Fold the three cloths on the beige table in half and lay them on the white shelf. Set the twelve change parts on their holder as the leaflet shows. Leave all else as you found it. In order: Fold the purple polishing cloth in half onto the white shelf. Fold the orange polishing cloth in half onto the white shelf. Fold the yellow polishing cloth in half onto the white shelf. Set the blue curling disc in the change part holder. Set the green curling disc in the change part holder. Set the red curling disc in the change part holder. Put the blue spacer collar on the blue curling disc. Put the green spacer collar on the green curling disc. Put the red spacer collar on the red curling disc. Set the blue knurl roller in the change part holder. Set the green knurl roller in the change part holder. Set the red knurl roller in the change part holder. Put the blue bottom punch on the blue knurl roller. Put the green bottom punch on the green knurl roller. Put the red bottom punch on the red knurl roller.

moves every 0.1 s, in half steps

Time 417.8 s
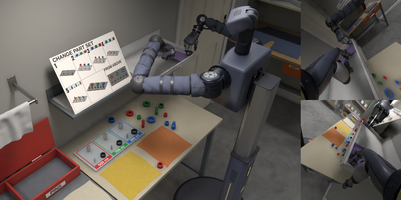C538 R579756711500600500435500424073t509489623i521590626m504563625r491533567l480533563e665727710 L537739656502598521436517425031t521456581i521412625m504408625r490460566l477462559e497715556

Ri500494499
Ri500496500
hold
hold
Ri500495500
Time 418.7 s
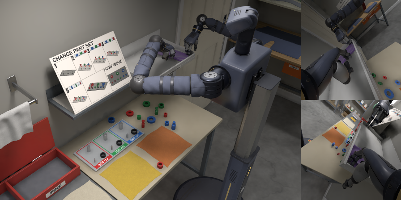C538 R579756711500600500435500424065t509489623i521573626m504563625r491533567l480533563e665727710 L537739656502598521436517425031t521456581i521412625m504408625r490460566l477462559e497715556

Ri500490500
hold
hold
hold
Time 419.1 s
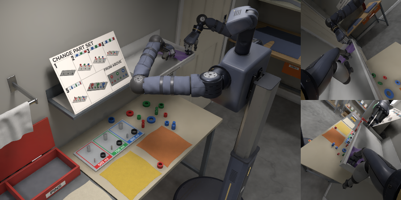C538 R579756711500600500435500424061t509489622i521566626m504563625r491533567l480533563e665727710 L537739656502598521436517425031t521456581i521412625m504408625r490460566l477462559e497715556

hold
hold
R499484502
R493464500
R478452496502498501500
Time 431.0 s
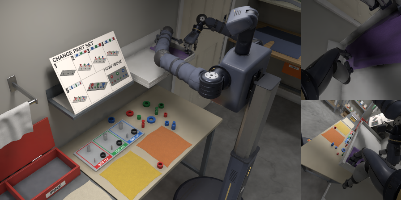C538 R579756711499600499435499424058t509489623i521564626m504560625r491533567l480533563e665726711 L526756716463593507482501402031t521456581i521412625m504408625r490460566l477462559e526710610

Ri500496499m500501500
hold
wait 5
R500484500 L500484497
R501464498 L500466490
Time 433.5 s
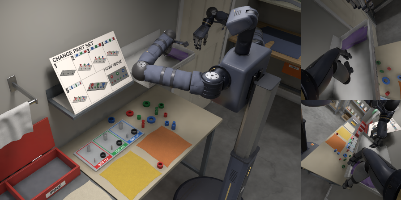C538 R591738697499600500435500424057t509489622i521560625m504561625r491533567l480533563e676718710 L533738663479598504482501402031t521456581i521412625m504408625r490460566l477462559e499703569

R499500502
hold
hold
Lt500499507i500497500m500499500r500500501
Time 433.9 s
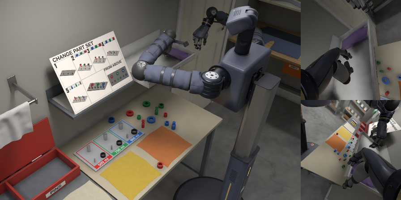C538 R591738698500600500435499424057t509489622i521560625m504561625r491533567l480533563e676718710 L533738664479598504482500402031t521456581i521412625m504408625r490460566l477462559e499703569

Lt498508529i499495501m500495500r500502513l501501506
Lt496532542i500487500m500490500r498490539l500499527
Lt495551533i500488499m500488500r496453553l497475546
Lt497543514i500493499m500491500r496436539l496443538
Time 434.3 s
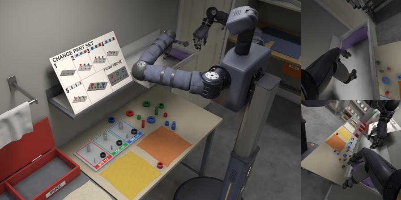C538 R591738697499600500435500424057t509489622i521560625m504561625r491533567l480533563e676718710 L533738663479598504482500402071t517485623i521399626m504398626r488448609l479459590e499703569

Li500495499r499446513l494441515
Lt499511498r501480500l496465497
Lr501491498l498485494
Ll499492496
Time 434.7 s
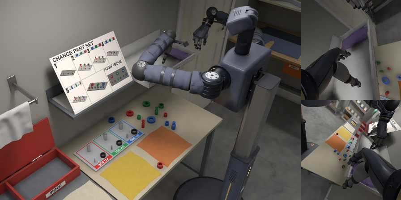C538 R591738697499600500435500424057t509489622i521560625m504561625r491533567l480533563e676718710 L533738663479598504482500402096t515511623i521396625m504394626r487397622l473401605e499703569

B499500503
Lt500501500 B497500512
B494500525
L499500494 B491500537
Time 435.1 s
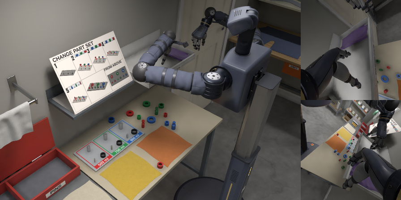C538 R587738696499600500438499421057t509489622i521560625m504561625r491533567l480533563e673718711 L531738660479598503486500401096t515513623i521396625m504394626r487393622l472396602e500703563

R498498493 B489499548
L498498493 B486499558
B484499565
B483499570
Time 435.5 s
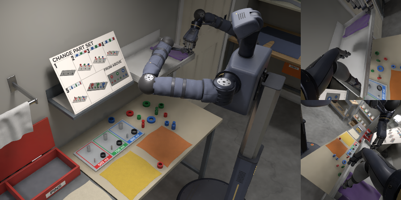C538 R572738683500600500452500412057t509489622i521560625m504561625r491533567l480533563e654718713 L523738637479598500503500400096t515513623i521396625m504394626r487393622l472396602e509703538

B482499574
R500500500 L501500498 B482499575
B482499574
B483499571
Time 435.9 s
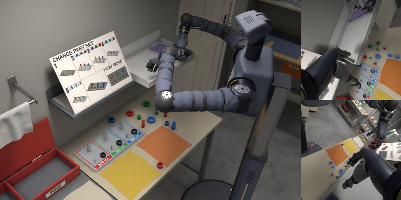C538 R557738663500600500474500404057t509489622i521560625m504561625r491533567l480533563e629719710 L519738607480598495525500403096t515513623i521396625m504394626r487393622l472396602e528703507

B484499565
B486499557
L502500504 B489499547
R502500504 B492499536
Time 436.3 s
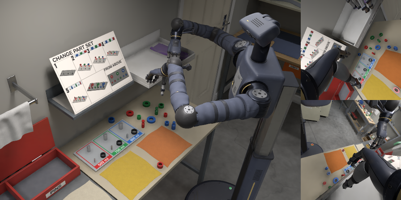C538 R548738645500600500491500400057t509489622i521560625m504561625r491533567l480533563e610719705 L520738583481598492542500409096t515513623i521396625m504394626r487393622l472396602e547703487

L499500504 B494499524
B497500512
R500500503 L499500504
hold
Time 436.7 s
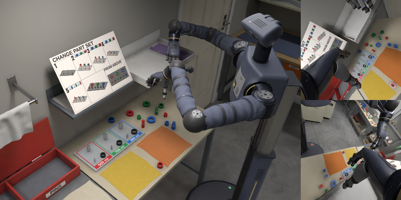C538 R546738640500600500496500400057t509489622i521560625m504561625r491533567l480533563e606718703 L522738578481598491546500411096t515513623i521396625m504394626r487393622l472396602e553703482

hold
hold
hold
R505502486500506500500t501505502i500506501m500506501r500500508l501500505 L511506488502492497500t500497501i500501501m500501500r500502500l500501501
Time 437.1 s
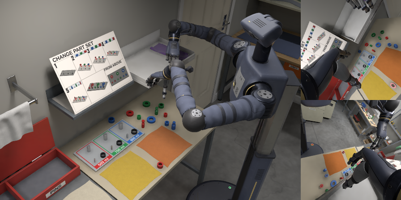C538 R546738641500600500496499400057t509489622i521560625m504561625r491533567l480533563e606718703 L521738578481598490546500411096t515513623i521396625m504394626r487393622l472396602e553703483

R509506474500512500500t506520502i500525500m500518500r497525546l499510533 L522512481504484495500t500489502i500510501m500510500r500510500l500507504
R514512465500516500500i500522500m500517500r495550552l494541546 L532520474506476495500t500487501i500512500m500511499r500512500l500509505
R514518458500520500500i500516499m500516500r496543536l490553535 L537526470508470493500t500488501i500511500m500511500r500512500l501509504
R512524457500522500500m500509500r500524509l495537512 L538532469509470492500t500490500i500510500m500512500r500512500l501510504
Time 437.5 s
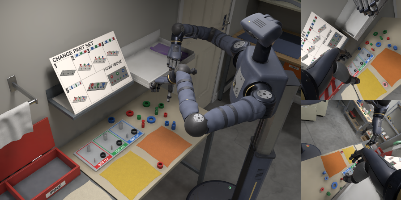C538 R548740635500600500486500401058t514507625i521581626m504578625r487566618l477558606e607719703 L527741574486599492559502419080t515501625i521407625m504404625r487404622l472403606e555706477

R511528458500522500500r501512502l498518500 L537536470507470490500t500497500i500505500m500505500r500505500l500508502
R506532462500522500500 L535538474507470490500t500498500i500504500m500505500r500505500
R504534465500522500500m500501500 L534540478507470490500t500498500m500503500l500502500
R498536469500522500500 L531542478507468490500
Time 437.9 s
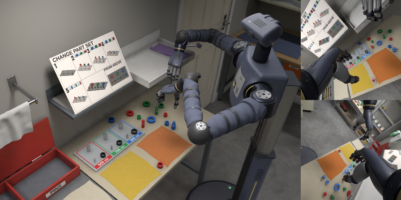C538 R550747625500600500467500405061t515509624i521585626m504585625r488585622l473587610e608721703 L536751567495600497578501437066t515495625i521415626m504413625r487413622l472413609e558712473

R493540472500522500500 L529544482506468492500
R488546479500516500500 L528548483504468495500i500501500
R486550482499510502500 L528550486502468497500t500490500i500506500m500503500e501528506
R483558482499508502500 L528556489501468498500t500499500i500501500m500501500
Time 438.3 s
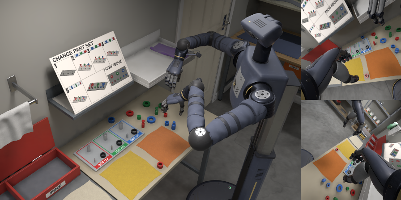C538 R548757620500600500456500410061t515508624i521585626m504585625r488585622l473587610e606725702 L543761563500600500591500458060t515491625i521417626m504415625r487414622l472413609e559719472

R483566482500506500500 L529560492500468500500t500490499i500505499m500503499
R483576480500504500500 L529566492499468502500t500503500i500497500m500499500
R482582481502506501500 L529570492499468502500t500504500
R483584482502506501500 L529570494500468500500i500496500e503552530
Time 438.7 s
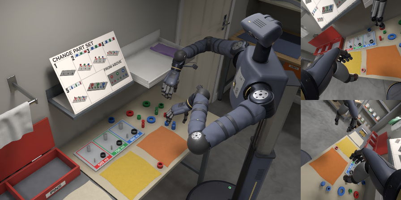C538 R544774616501600500452501412061t515508624i521585626m504585626r488585622l473587610e604733698 L549775562499600500598501482058t515489625i521417626m504416625r487414622l472413609e560730477

R486584482499506502500 L528570496498468499500
R485584484499504502500e494534481 L524572498498470499500
R484586485500504500500e491534478 L524572501500470500500
R483586482500506500500 L524572501500470500500
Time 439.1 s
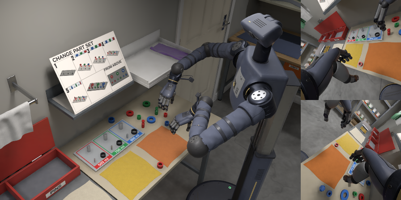C538 R540793612501600500449500414061t515508624i521585626m504585626r488585622l473587610e602741694 L555791561500600500600500506061t515491625i521415625m504415625r487414622l472413609e562742483

R484586481500506503500 L522574501500470500500
R483582482500506503500 L519576504500468500500e524554535
R482580484500506500500 L518576509500468500500e524552538
R480578487500504500500 L515574514499468502500e527552540
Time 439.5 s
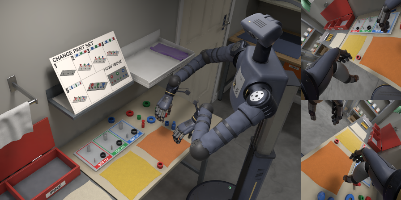C538 R536811608501600500445501417061t515508624i521585626m504585626r488585622l473587610e601750687 L559808562500600500595500530061t515491625i521415625m504415625r487414622l472413609e567754491

R474574491499504502500 L508574519499466502500e530550547
R464568498499504502500 L501574528499466502500e529546554
R455564504499504502500 L496574535500468500500e529544562
R450562510 L491574538500468500500e529540564
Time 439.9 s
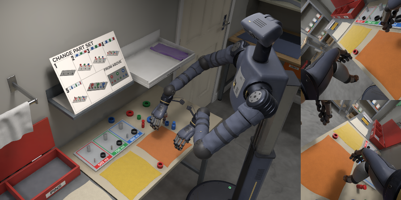C538 R528827607500600499442500418061t515508624i521585626m504585625r488585622l473587610e597757679 L560825568499600499585501553061t515491625i521415625m504415625r487414622l472413609e574765503

R452564514499502504500 L488576539499470502500e530534567
R460570513 L489578532499478502500e528526559
R473572510 L490578523502488501500e524520545
R482560507500502500500 L492566514502496501500
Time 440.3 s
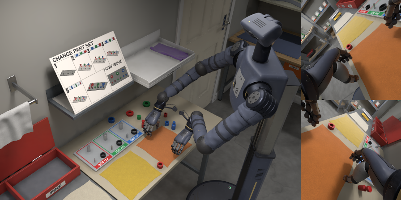C538 R520842610499600499442498419061t515508624i521585626m504585626r488585622l473587610e593761670 L557842575499600499574501567061t515491625i521415625m504415625r487414622l472413609e580771516

R489544504 L492546507
R494522501 L496524502
R499506502
hold
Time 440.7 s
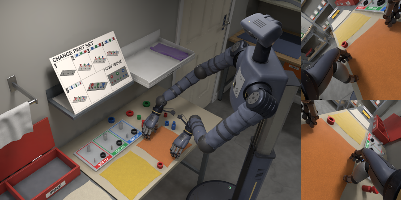C538 R518849610499600499441498419061t515508624i521585626m504585626r488585622l473587610e592764666 L556849576499600499574501567061t515491625i521415625m504415625r487414622l472413609e582772519

hold
R500506500 L498506503
R500512500 L495512506
R498512499 L496510505
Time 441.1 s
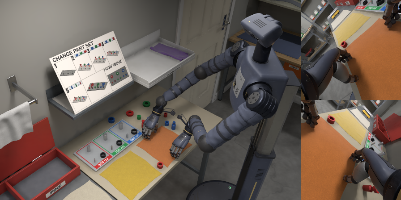C538 R518850611499600499441499419061t515508624i521585626m504585626r488585622l473587610e592764665 L556850577499600499574502567061t515491625i521415625m504415625r487414622l472413609e582773520

R500508500 L499508502
R500504500
L501502498
hold
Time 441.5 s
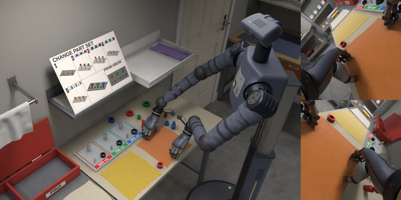C538 R518851611499600499441499419061t515509624i521585626m504585625r488585622l473587610e592765664 L555851577499600499574501567061t515491625i521415625m504415625r487414622l472413609e582773520

R500502500t501500500 Lt500500499
hold
hold
R503502502t500504500i500496500m500496500r500496500l500497500 L503502502499500502500t500495500i500505500m500504500r500504500l500505500
R505502506499500502500t500512500i500488500m500488500r500488500l500489500 L506502505t500487500i500512500m500512500r500512500l500513500
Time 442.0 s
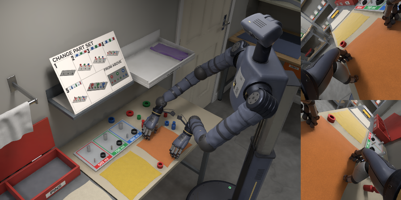C538 R518851611499600499441499419058t515510624i521582626m504583626r488583622l473585610e592765664 L556851577498600499574502567057t515490624i521418625m504417625r487417622l473416609e583773521

R507502508t500512500i500488500m500488500r500488500 L508502506r500512500
R507502508t501509499i500497499m500499499r500495500l500496499 L506502505t501484498m500503499r500505500l500503500
R504502505t502525495i500490498m500495499r500496500l500496499 L505502504t502469493i500513497m500505498r500504500l500502500
R502502504t504538487i499482495m500491497r500496500l500495500 L503502502t504460486i499520495m500510497r500504500l500503500
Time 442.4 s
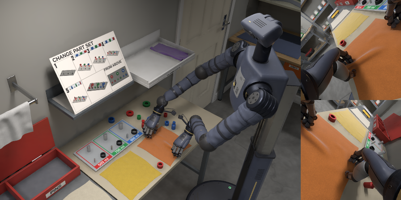C538 R519851613499600499441498419026t516530622i521569624m504573625r488573622l473575609e593765666 L557851578498600499574502567019t517464620i521434624m504427624r487427622l472425609e583773522

R503502502t500498501i500499501m500498501r500499500l500498500 L502500504t503471489m500511497r500506500l500506500
R505500504t499483504m500501501 L505500504t500491497i500508498m500508499r500508500l500508500
Lt499502503i500505500m500504501r500508500l500508500
Ri500504501m500502501 Lt499507505i500503501m500501502r500506500l500506500
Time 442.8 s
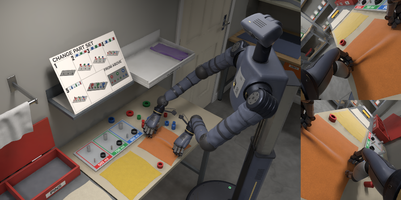C538 R520851613498600498441498419032t515524624i521571626m504572625r488573622l473574609e594765667 L558851579498600499574502567000t517453618i521439624m504437623r487436622l472434609e584774522

Rt499495501 Lt499509504i500502500r500505500l500505500
Ri500501500 Lt499507503i500501500m500501501r500505500l500505500
Rt499496501 Lt499506503
R500502503t499496501 Lt499519503i500487501m500490501r500488500l500490500
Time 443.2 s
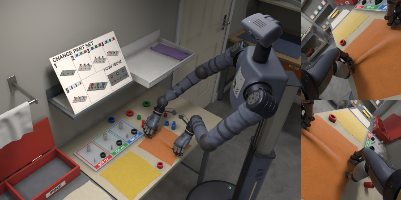C538 R520851613498600498441498419035t515523624i521572626m504572626r488573622l473574609e594765667 L558851579498600499574502567009t516463623i521440624m504437624r487441622l472439609e584774522

L499500502i500487501m499487501
Rt499495501 Lt499516501i500490501m499487501r500490500l500490500
Lt500511501m500495501r500496500l501495500
Lt500509501m500499500
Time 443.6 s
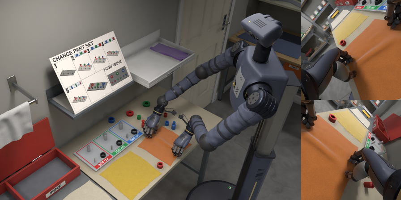C538 R520851613498600498441498419035t515523625i521572626m504572626r488573622l473574609e594765667 L558851579498600499574502567035t515476624i521428625m504425625r487428622l472426609e584773522

Lt500508501
R500500503 L502498501t500508501m500501500l500499500
R500494503t499495501 L502492501
R500490503t499496500 L500490500m500502500
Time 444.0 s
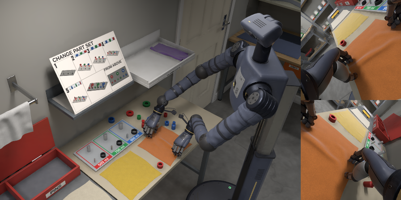C538 R520850613499600499441498419038t515519625i521572626m504572626r488573622l473574609e594764667 L558850579498600499574502567042t515484625i521428625m504426625r487427622l473425609e584773522

R500492500t500500499 Lt500497500
Rt500503499 Lt500495500
Lt500495500
Rt500502500
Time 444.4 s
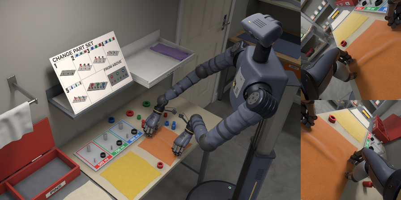C538 R520849613498600498441498419037t515520624i521572626m504572626r488573622l473574609e594764668 L558849579498600499574502567037t515480625i521428625m504428625r487427622l473425609e583773522

Lt501489500i500486500m500488500r500487500l502497501
Lt501489500i500486501m500483503r501483501l502487498
Li500489501m500483502r501483500l502486498
Li500494501m500484500r500484499l500488497
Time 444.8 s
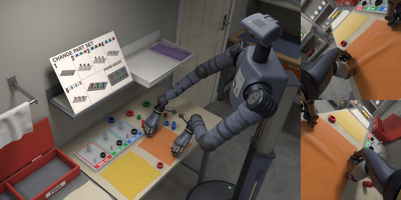C538 R520849613498600498441498419036t515521624i521572626m504572626r488573622l473574609e594764668 L558849579498600499574502567042t516469625i521414626m504410628r488409623l475412608e583773522

Li500495501m500487498r500487499l499493499
Li500494500m500490498r500491499l499495499
Li500494500l499496499
Li500493500l499495498
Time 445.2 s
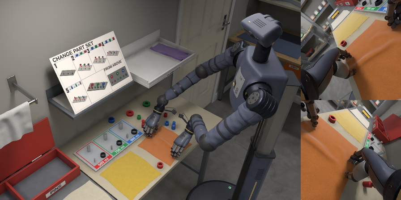C538 R520849613498600498441498419036t515521624i521572626m504572626r488573622l473574609e594764668 L558849579498600499574502567052t516469625i521405627m504398625r488398621l473405606e583773522

Li500494499l499495498
Li500494499
hold
Ll500499500
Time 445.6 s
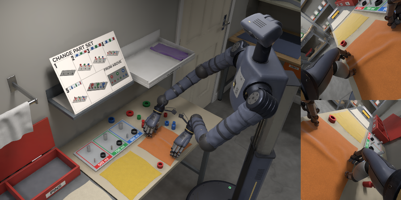C538 R520849613498600498441498419036t515521624i521572626m504572626r488573622l473574609e594764668 L558849579498600499574502567056t516469625i521398625m504398625r488398621l472401605e583773522

Li500499500l500499500
Rt501510500i500513500m500512500r500513500l502503501 Ll500498499
Ri500515501m500517502r501517501l502512499
Rt501508500m500517502r500517500l502513498
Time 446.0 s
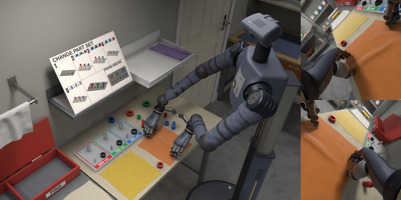C538 R520849613498600498441498419041t516530624i521585627m504586627r488587623l474582609e594764668 L558849579498600499574502567056t516469625i521398626m504398625r488398621l473400605e583773522

Ri500507500m500516500r500516499l500512498
Ri500507500m500513498r500513499l500507499
Rm500510498r500509499l499505499
Ri500505500r500504500l499505499
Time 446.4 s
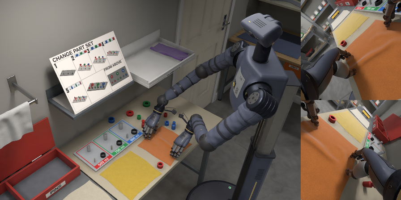C538 R520849613498600498441498419051t516531624i521593627m504602626r488602621l474592607e594764668 L558849579498600499574502567056t516469625i521398626m504398625r488398621l473400605e583773522

Ri500505499l499505498
Ri500505500l499505498
Ri500504500l499505498
Ri500504499l500502499
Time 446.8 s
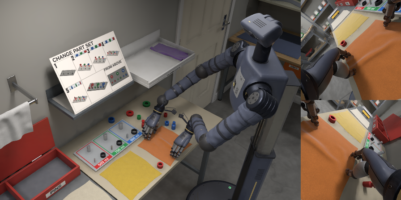C538 R520849613498600498441498419055t516531624i521600626m504603626r488603622l473599605e594764668 L558849579498600499574502567056t516469625i521398626m504398625r488398621l473400605e583773522

Rl500502499
Rl500502499
R502500501501500498500i500504499l500501500 L504498505501498498500
R503498502504504498500l500501500 L510498513502494497500
